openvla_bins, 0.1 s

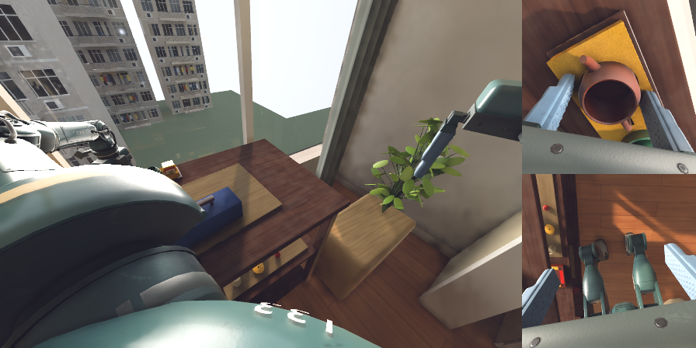R 291 18 233, 0 78 63, 73 43 -53, 110. L -521 28 675, 1 77 63, 11 -63 77, 70. Base. Head 43 39. Camera 493, 0 -78 -63

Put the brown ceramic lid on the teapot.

128 128 128 128 128 128 255 128 127 127 128 128 128 162 128 128 128 128 128
